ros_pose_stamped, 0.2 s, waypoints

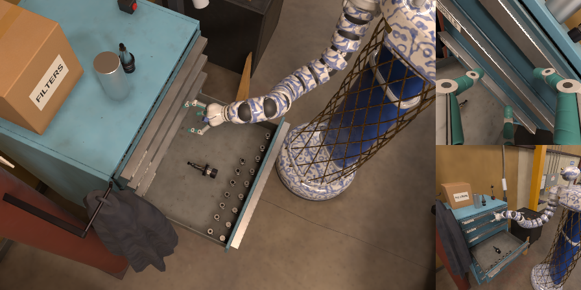R 901 -33 529, 75 -44 -50, -43 -89 14, 94, tips 0 -55 146, 48 27 147, -48 28 146. Camera 1083 645 2008, -15 -33 -93, -93 35 2
pose: {position: {x: 0.9009, y: -0.0329, z: 0.5290}, orientation: {x: 0.851, y: -0.156, z: 0.472, w: 0.169}}
gripper: {position: 0.0940}
thumb: {thumb_x: 0.0000, thumb_y: -0.0551, thumb_z: 0.1465}
index: {index_x: 0.0476, index_y: 0.0274, index_z: 0.1466}
middle: {middle_x: -0.0476, middle_y: 0.0275, middle_z: 0.1463}

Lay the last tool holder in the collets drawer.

pose: {position: {x: 0.8983, y: -0.0594, z: 0.5965}, orientation: {x: 0.816, y: -0.187, z: 0.516, w: 0.183}}
thumb: {thumb_x: 0.0000, thumb_y: -0.0552, thumb_z: 0.1464}
index: {index_x: 0.0479, index_y: 0.0276, index_z: 0.1466}
middle: {middle_x: -0.0476, middle_y: 0.0276, middle_z: 0.1462}
